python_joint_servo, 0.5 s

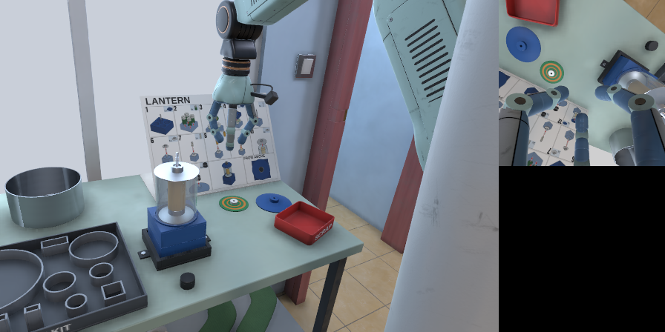R joints -4 27 84 -1 64 -88, 542 36 237, 0 -1 -100, -5 100 -1, 40, tips 0 -28 146, 24 14 147, -24 14 146. Torso joints 309. Camera -107 358 503, 79 -46 -41, -46 -88 10
arm.servo_j([-0.072, 0.463, 1.470, -0.017, 1.117, -1.545])
arm.gripper.move(0.040)
arm.move_thumb(0.000, -0.028, 0.146)
arm.move_index(0.024, 0.014, 0.147)
arm.move_middle(-0.024, 0.014, 0.146)
torso.move(0.309)

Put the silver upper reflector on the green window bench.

arm.servo_j([-0.284, 0.399, 1.461, -0.031, 1.199, -1.330])
arm.move_index(0.024, 0.015, 0.147)
